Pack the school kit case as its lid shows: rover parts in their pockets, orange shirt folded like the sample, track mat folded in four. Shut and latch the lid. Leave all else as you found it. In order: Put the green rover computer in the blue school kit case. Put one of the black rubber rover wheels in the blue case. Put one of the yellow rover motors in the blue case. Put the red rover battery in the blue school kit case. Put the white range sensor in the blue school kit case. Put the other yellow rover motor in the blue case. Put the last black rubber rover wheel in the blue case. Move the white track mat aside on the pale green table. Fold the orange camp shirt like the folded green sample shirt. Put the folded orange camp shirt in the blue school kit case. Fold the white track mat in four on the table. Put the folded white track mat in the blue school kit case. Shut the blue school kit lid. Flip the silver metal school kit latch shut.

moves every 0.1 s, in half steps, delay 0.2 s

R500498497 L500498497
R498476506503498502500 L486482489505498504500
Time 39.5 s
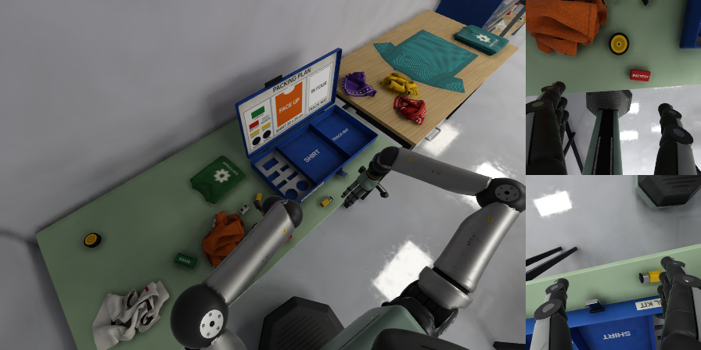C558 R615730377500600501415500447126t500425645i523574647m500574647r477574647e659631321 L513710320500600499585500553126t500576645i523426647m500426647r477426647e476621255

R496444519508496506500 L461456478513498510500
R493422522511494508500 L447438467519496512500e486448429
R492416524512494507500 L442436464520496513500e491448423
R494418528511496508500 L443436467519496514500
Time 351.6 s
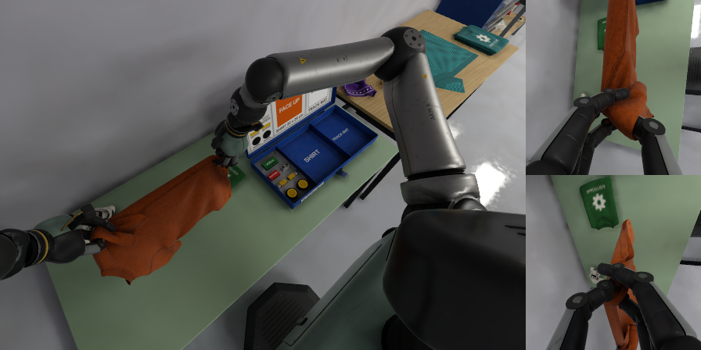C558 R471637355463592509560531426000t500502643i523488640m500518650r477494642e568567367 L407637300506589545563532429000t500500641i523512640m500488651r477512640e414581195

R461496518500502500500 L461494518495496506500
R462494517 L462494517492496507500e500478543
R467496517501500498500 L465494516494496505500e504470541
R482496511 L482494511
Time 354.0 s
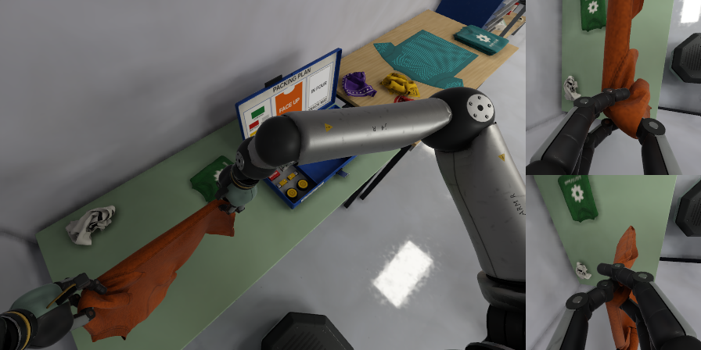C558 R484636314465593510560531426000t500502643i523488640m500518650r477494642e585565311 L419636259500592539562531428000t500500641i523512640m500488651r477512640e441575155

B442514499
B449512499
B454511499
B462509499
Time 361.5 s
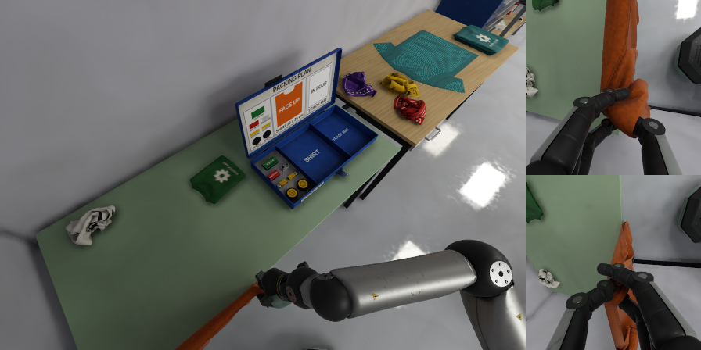C558 R505683275465593511559531426000t500502643i523488640m500518650r477494642e604612274 L440683220500592539562531428000t500500641i523512640m500488651r477512640e459622120

hold
R506502499 L503502500
R503524502 L502524501
R500550503 L499548502
R499562504 L498560503
R499564504 L496562505
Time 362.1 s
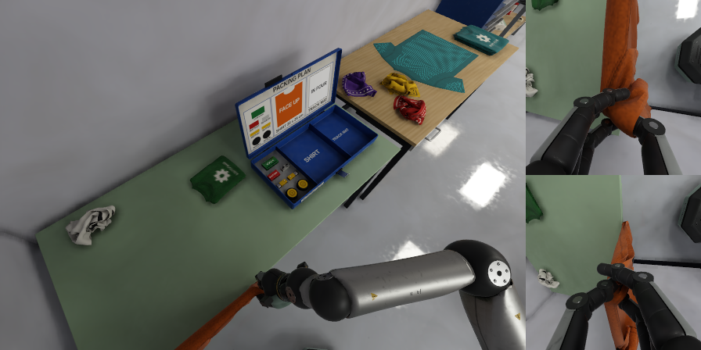C558 R505687275465593511559531426000t500502643i523488640m500518650r477494642e603615275 L440687220500592539562531428000t500500641i523512640m500488651r477512640e459625120

R502562504 L498562503
R500562503 L499562502e496520509
R500560503 L499560502
R500562503 L498560503
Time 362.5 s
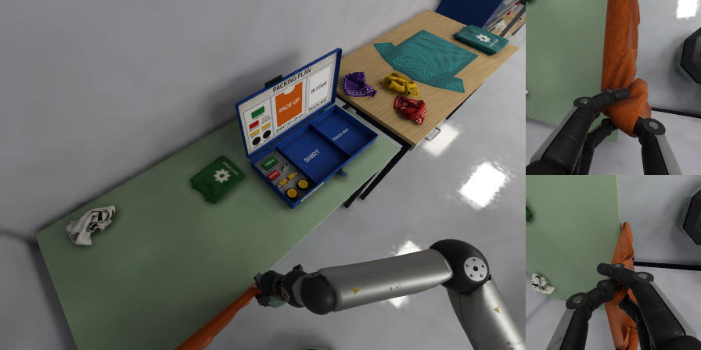C558 R504701276465593511559530425000t500502643i523488640m500518650r477494642e601623277 L439701221500592539562531428000t500500641i523512640m500488651r477512640e457630120

R501562506 L498560503
R499562504 L499560504
R500562503e489532502 L499560504
R500556503 L498556503
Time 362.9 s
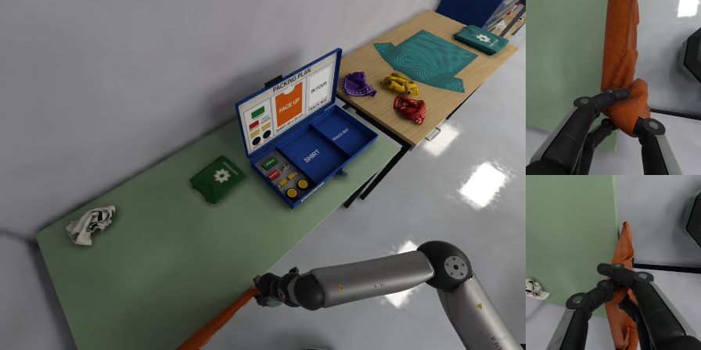C558 R503715277465593511559530425000t500502643i523488640m500518650r477494642e599631279 L438715222500592539562531428000t500500641i523512640m500488651r477512640e456636122

R502534501 L498534499
L501512498
hold
R504498501
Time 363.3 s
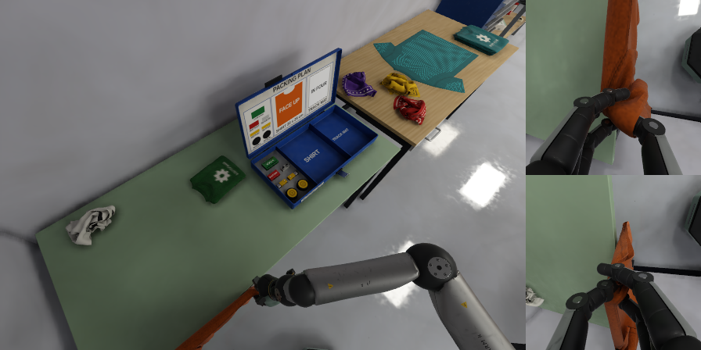C558 R502725277465593511559531425000t500502643i523488640m500518650r477494642e598635279 L437725223500592539562531428000t500500641i523512640m500488651r477512640e456639123

hold
hold
hold
hold
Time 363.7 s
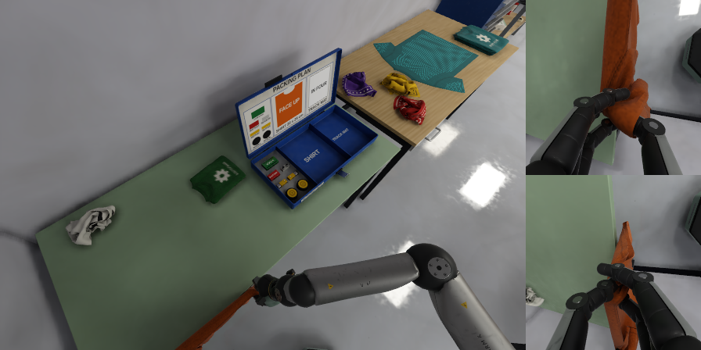C558 R502725277465593511559531426000t500502643i523488640m500518650r477494642e598635279 L437725223500592539562531428000t500500641i523512640m500488651r477512640e456639123

hold
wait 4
B503500500
B509500500
B516500500
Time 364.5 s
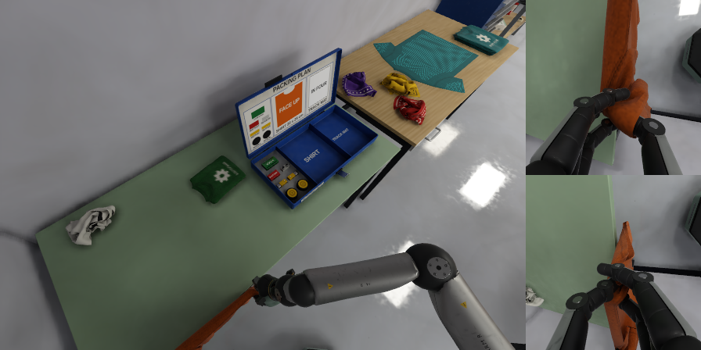C558 R502725277465593511559531426000t500502643i523488640m500518650r477494642e598635279 L437725223500592539562531428000t500500641i523512640m500488651r477512640e456639124

B522500500
B528500500
B534500500
B538500500
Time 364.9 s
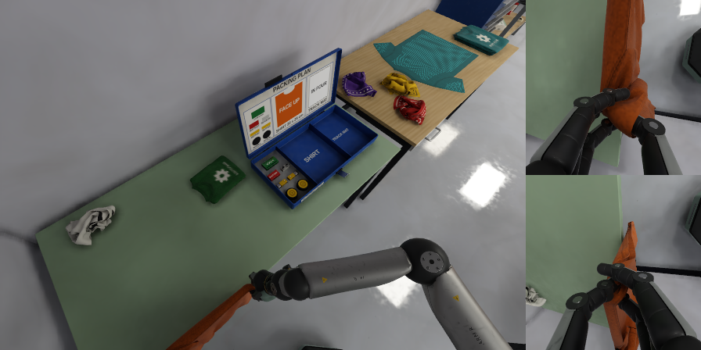C558 R497725284465593511559531426000t500502643i523488640m500518650r477494642e591635286 L432725229500592539562531428000t500500641i523512640m500488651r477512640e450639131

R504498501 B542500500
B545500500
B549500499
B551500499
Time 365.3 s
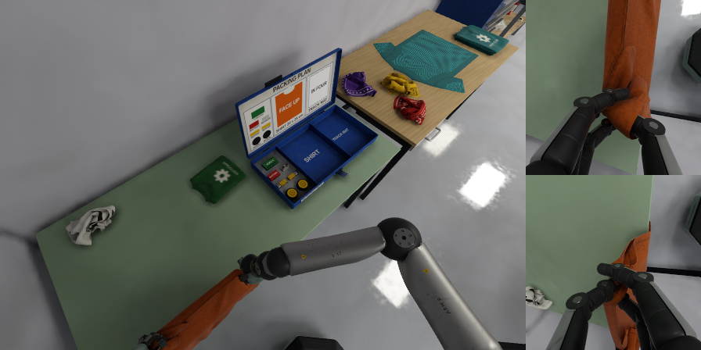C558 R486725297465593511559531426000t500502643i523488640m500518650r477494642e580635300 L421725242500592539562531428000t500500641i523512640m500488651r477512640e438639145

B552500500
B553500500
B553500500
B552500500
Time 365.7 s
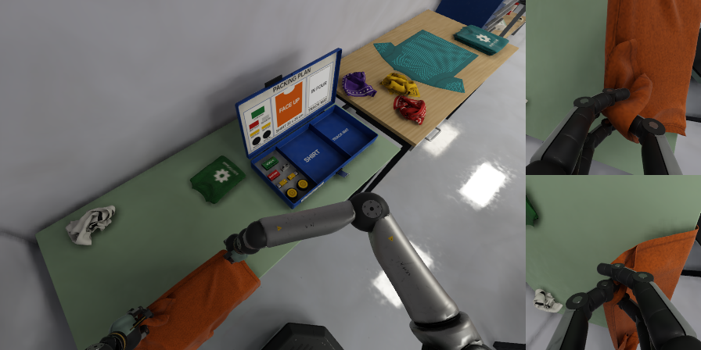C558 R472725315465593511559531425000t500502643i523488640m500518650r477494642e565635318 L406725260500592539562531428000t500500641i523512640m500488651r477512640e423639163

B548500500
B546500500
B544500500
B539500499
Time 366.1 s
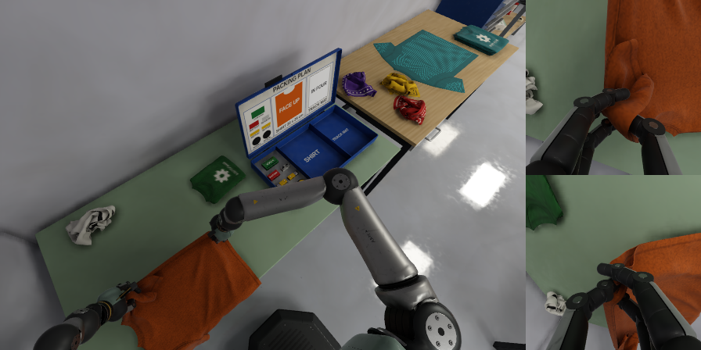C558 R457725332465593511559531425000t500502643i523488640m500518650r477494642e551635335 L392725277500592539562531427000t500500641i523512640m500488651r477512640e409639179

B534500499
B528500500
B523500500
B517500500
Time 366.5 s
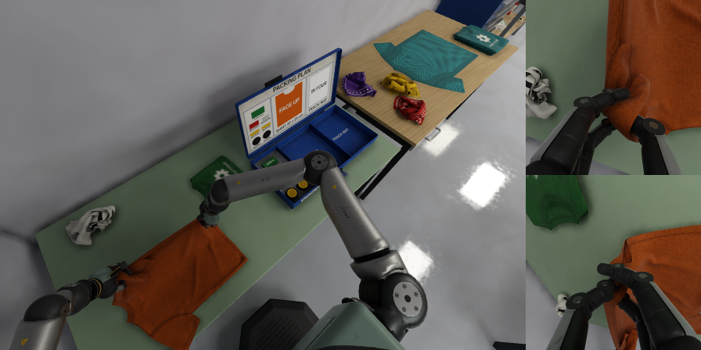C558 R447725345465593511559531425000t500502643i523488640m500518650r477494642e542635347 L381725290500592539561531427000t500500641i523512640m500488651r477512640e399639191

B510500500
hold
hold
hold
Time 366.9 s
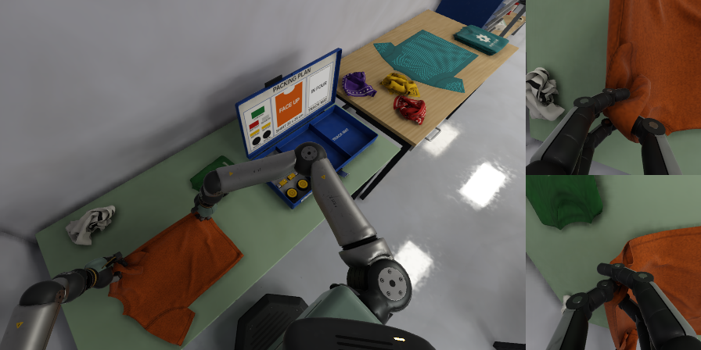C558 R443725350465593511559531425000t500502643i523488640m500518650r477494642e538635350 L377725295500592539561531427000t500500641i523512640m500488651r477512640e396639195

hold
hold
R502500501
L503496500
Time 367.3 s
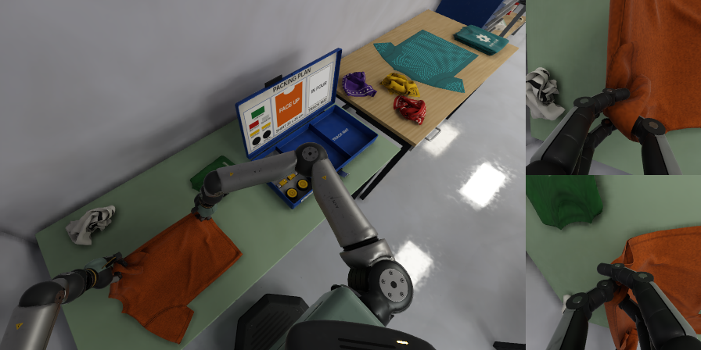C558 R443725349465593511559531425000t500502643i523488640m500518650r477494642e538635350 L378725295500592539561531427000t500500641i523512640m500488651r477512640e396639195

hold
hold
hold
hold
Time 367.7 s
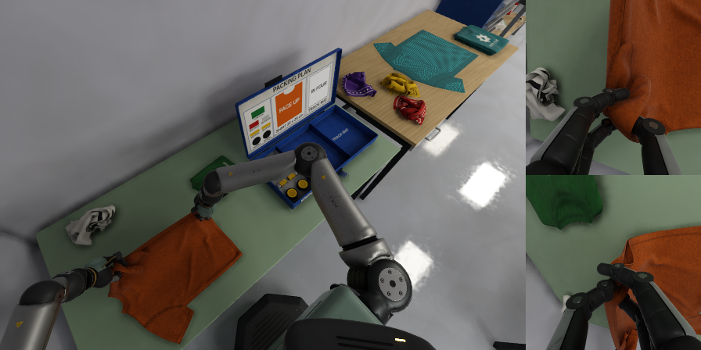C558 R443725349465593511559531425000t500502643i523488640m500518650r477494642e538635350 L378725295500592539561531427000t500500641i523512640m500488651r477512640e396639195

hold
hold
hold
hold
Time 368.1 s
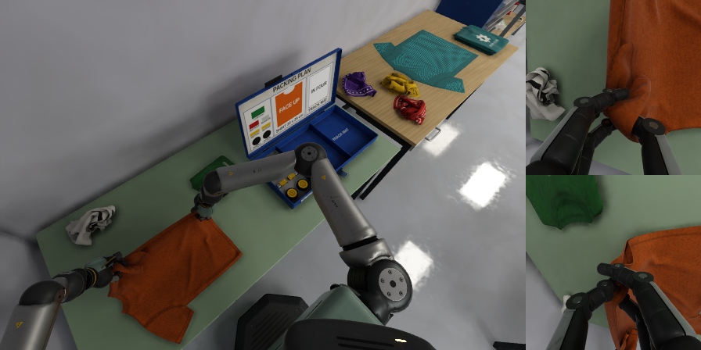C558 R443725349465593511559531425000t500502643i523488640m500518650r477494642e538635350 L378725295500592539561531427000t500500641i523512640m500488651r477512640e396639195

hold
L503498500
R500502503 L502502501
R499506504 L498506503
R499506504 L496506505
R498506506 L499506504
R500506507 L499506504
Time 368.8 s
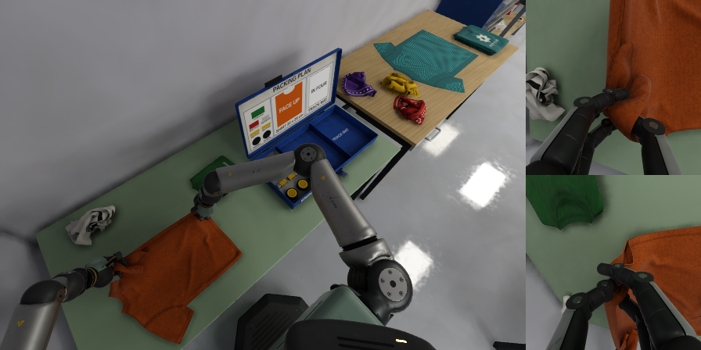C558 R442726350465593511559531425000t500502643i523488640m500518650r477494642e538636350 L377726296500592539561531427000t500500641i523512640m500488651r477512640e396640197

R499508504 L498506503
R499508504 L498506503
R499506504 L498506503
R499506504 L498506503
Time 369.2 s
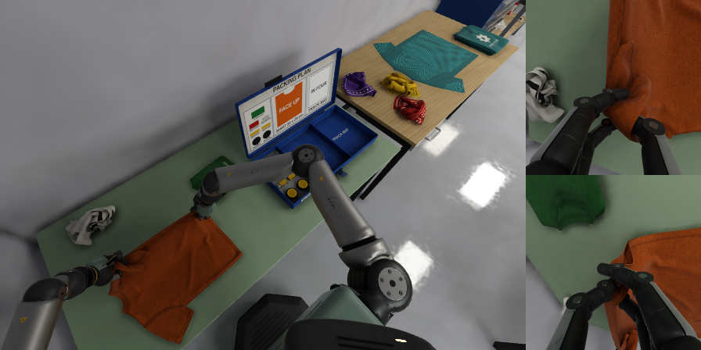C558 R441728351465593511559531425000t500502643i523488640m500518650r477494642e537637350 L376728297500592539561531427000t500500641i523512640m500488651r477512640e396641198

R499506504 L499506504
R498506506 L498506506
R498506506 L496506505
R499506504 L498506503
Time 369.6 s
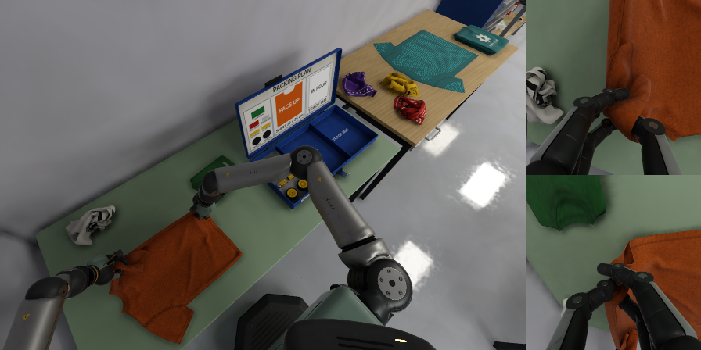C558 R440730352465593511559531425000t500502643i523488640m500518650r477494642e535638349 L375730298500592539561531427000t500500641i523512640m500488651r477512640e396642200

R499506504 L499506504
R499506504 L498506503
R498506506 L498506503
R498506506 L498506503
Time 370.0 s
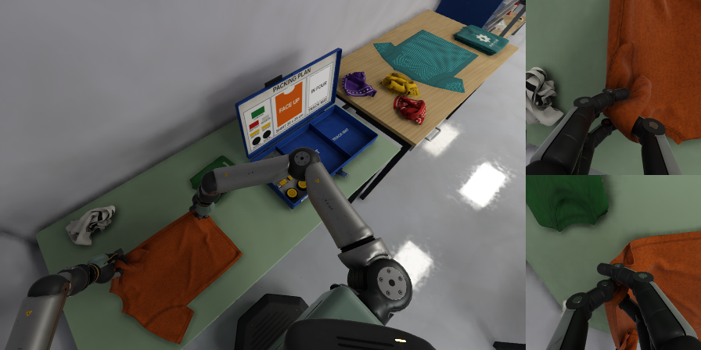C558 R439732354465593511559531425000t500502642i523488640m500518650r477494642e534639349 L374732299500592539561531427000t500500641i523512640m500488651r477512640e396643201

R499506504 L499506504
R499506504 L499506504
R498506506 L496506505
R498506506 L496506505
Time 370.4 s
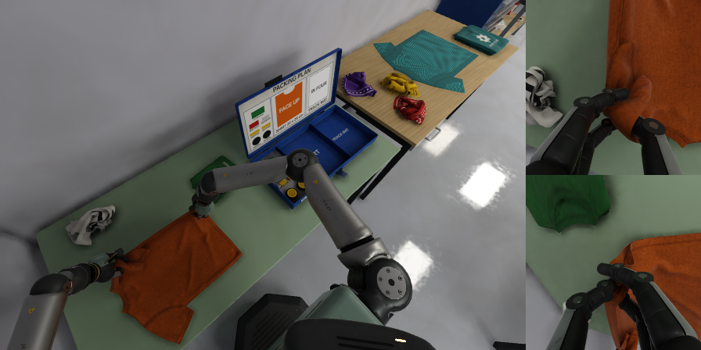C558 R438733355465593511559531425000t500502642i523488640m500518650r477494642e534640349 L373734300500592539561531427000t500500641i523512640m500488651r477512640e396643203

R499508504 L499506504
R501508506 L498506503
R501506506 L498506503
R499506504 L499506504
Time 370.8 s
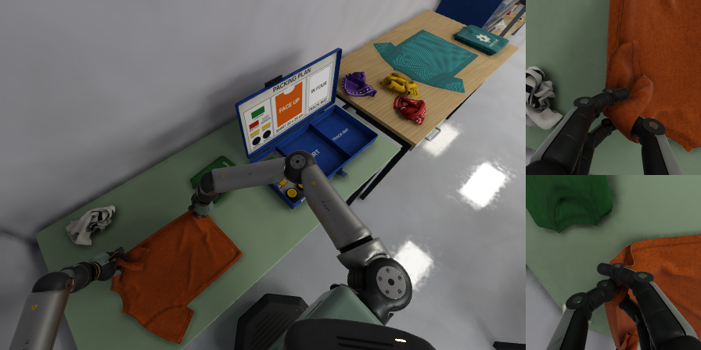C558 R437736356465593511559531425000t500502642i523488640m500518650r477494642e532642348 L372736301500592539561531427000t500500641i523512640m500488651r477512640e396645205

R498506506 L499506504
R498506506 L498506503
R499506504 L498506503
R499506504 L498506503
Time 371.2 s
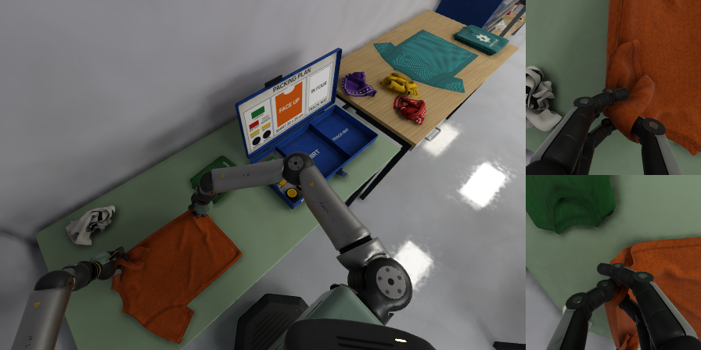C558 R436737357465593511559531425000t500502642i523488640m500518650r477494642e531643348 L371738303500592539561531427000t500500641i523512640m500488651r477512640e396646207

R499506504 L498506503
R499506504 L499506504
R499508504 L499506504
R499508504501500498500 L498506503
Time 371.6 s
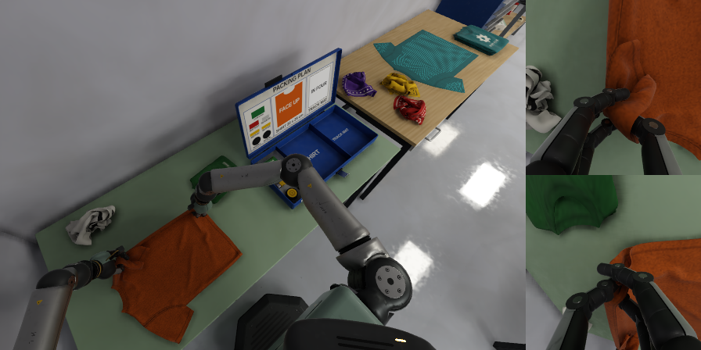C558 R435739358465593511559531425000t500502642i523488640m500518650r477494642e530645347 L370740304500592539561531427000t500500641i523512640m500488651r477512640e396647208

R499508504 L498508503497498500500
R499506504501500498500 L498508503
R499506504 L499508504
R499506504501500498500 L500506503499500502500
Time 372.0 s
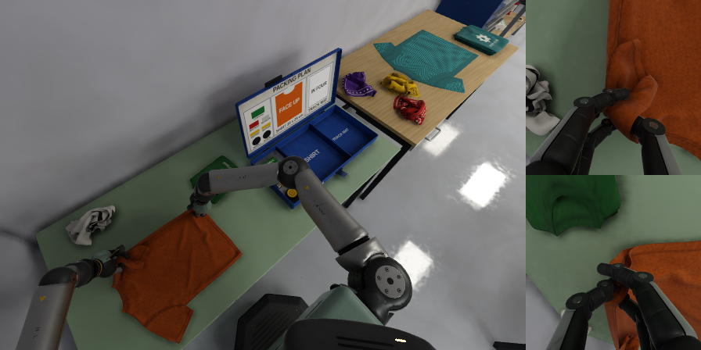C558 R434741359467594511560530426000t500502642i523488640m500518650r477494642e528646346 L369742305500592538562530427000t500500641i523512640m500488651r477512640e397648211

R500508503 L499506502
R500508503501500498500 L498506503
R499508504 L498506503499498502500
R499508504500500497500 L499506504
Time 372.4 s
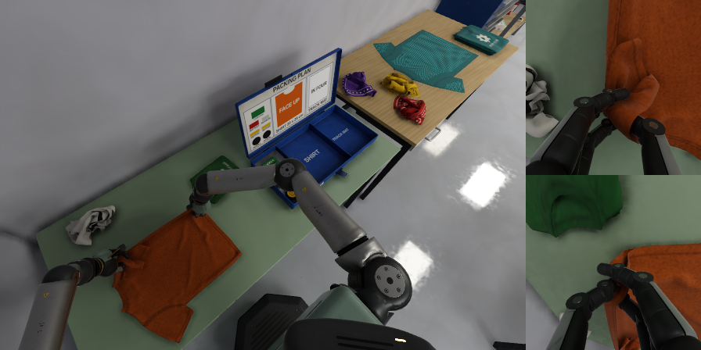C558 R433743360468594512560530426000t500502642i523488640m500518650r477494642e526647345 L368744305499593538562530427000t500500641i523512640m500488651r477512640e397649212

R500508503 L499508504
R500506503 L498508503497500500500
R499506504501502498500 L499506502
R499506504 L499506504
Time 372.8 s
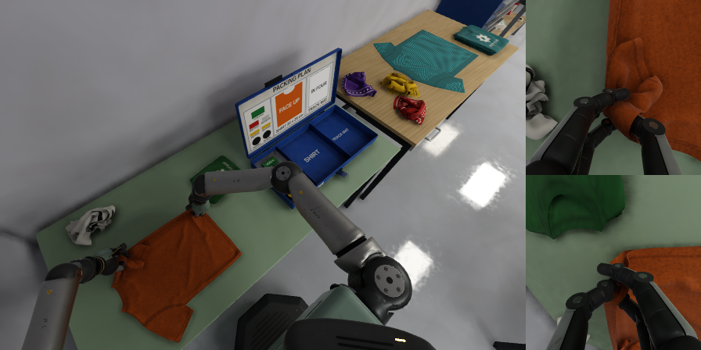C558 R432746361469594512561529426000t500502642i523488640m500518650r477494642e524648343 L367746307499593537562530427000t500500641i523512640m500488651r477512640e398650215

R499506504501500498500 L499508504
R499508504 L498506503499498502500e506498522
R500508503501500498500 L499506502e504498521
R502508504 L500506503e506506519
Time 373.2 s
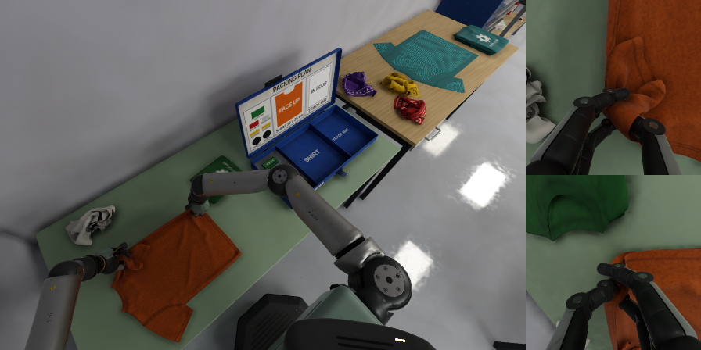C558 R431748362471595512561529426000t500502642i523488640m500518650r477494642e521650341 L366749308499593536562529427000t500500641i523512640m500488651r477512640e398651218

R499508504501500498500 L500508503497500500500e507512523
R499508504 L498506503
R500508503501500498500 L499508502
R499504504 L498504503499498502500
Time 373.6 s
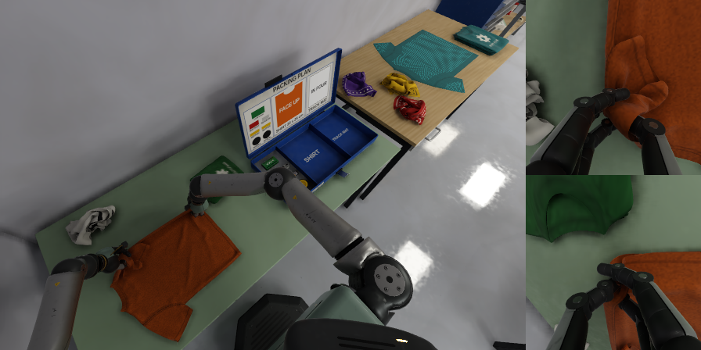C558 R431750363472595513561528426000t500502642i523488640m500518650r477494642e518652339 L366751308498594535562528427000t500500641i523512640m500488651r477512640e399652221

R500506503501500498500 L499508502
R500506503 L498508503
R499508504501500498500 L498508503
R500508503 L500506503499500502500
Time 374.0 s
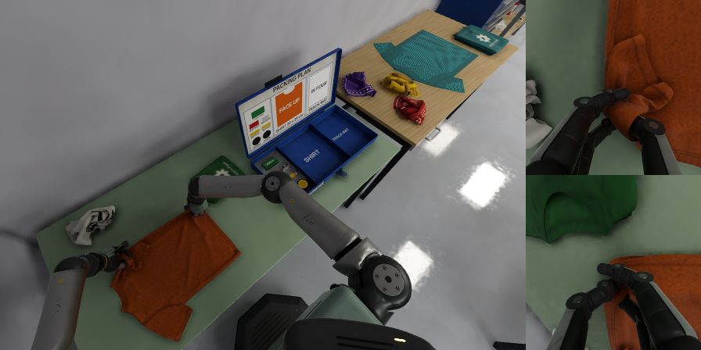C558 R430752364473595514562528427000t500502642i523488640m500518650r477494642e517653338 L365753309498594534563528427000t500500641i523512640m500488651r477512640e400653223

hold
R504498501
hold
L501496498
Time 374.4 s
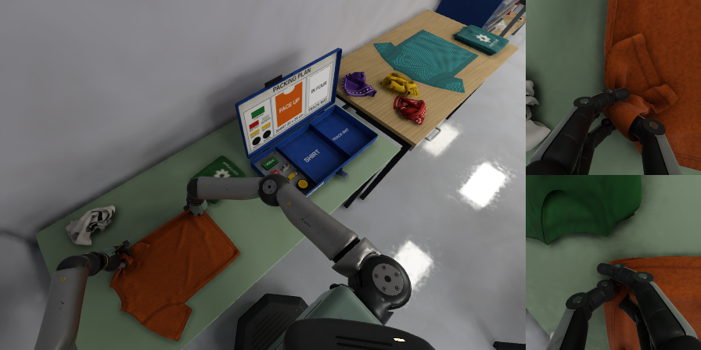C558 R429753365474596514562528427000t500502642i523488640m500518650r477494642e515654336 L364754310497594534562528427000t500500641i523512640m500488651r477512640e400654224

hold
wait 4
Rt500518488 Lt500487492i500499500
Rt500507494i500509503m500482493r500506501 Lt500497497i500490503m500515492r500490504
Rt500485501i500526506m500498496r500516503 Lt500516503i500478506m500496496r500473507
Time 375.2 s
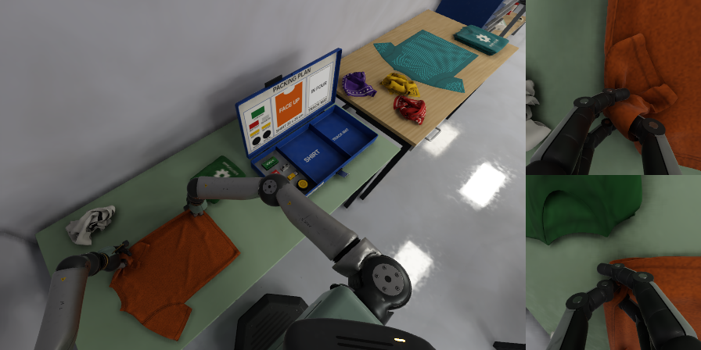C558 R429753365474596514562528427000t500502642i523488640m500518650r477494642e515654336 L364754310497594534562528427000t500500641i523512640m500488651r477512640e401654224

Rt500473502i500530505m500509496r500528504 Lt500528504i500467506m500484496r500463506
Rt500474503i500530504m500512498r500524503 Lt500532505i500474503m500483497r500471503
Rt500477502i500518502m500512500r500519502 Lt500522502i500483501m500485499r500483500
Rt500487501i500511501m500505500 Lt500511501i500487500m500493500r500490500
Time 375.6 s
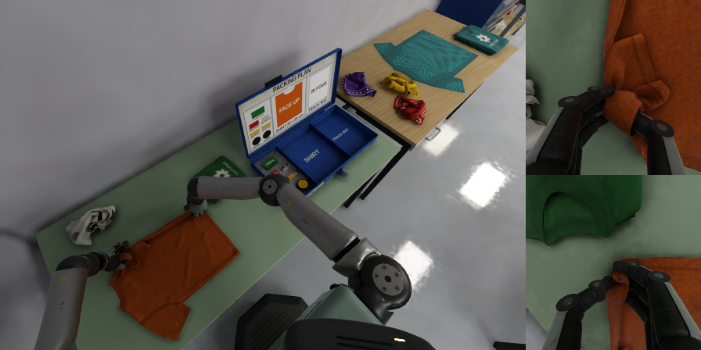C558 R429753365474596514562528427023t500483644i523517646m500523647r477518646e515654336 L364754310497594534562528427026t500521644i523483646m500477647r477480647e400654224

Rt500494500i500505500r500505500 Lt500504500
Lt500501500r500497500
hold
hold
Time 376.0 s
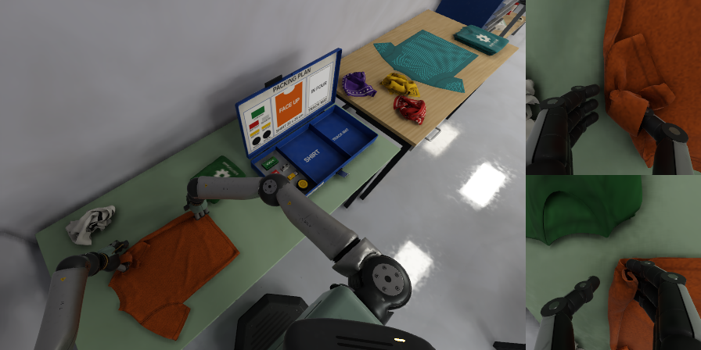C558 R429753365474596514562528427039t500471645i523527647m500528647r477527647e515654336 L364754310497594534562528427043t500531645i523471646m500470647r477471647e401654224

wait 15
R503498500t500498500i500501500m500501500r500502500 L503496500t500502500i500498500m500498500r500498500
R499496504t500496500i500503500m500503500r500504500 L497490500t500505500i500495500m500495500r500495500
R496494509i500503500m500503500 L493484502
R493492512r500502500 L490480503
R493492512 L490480503
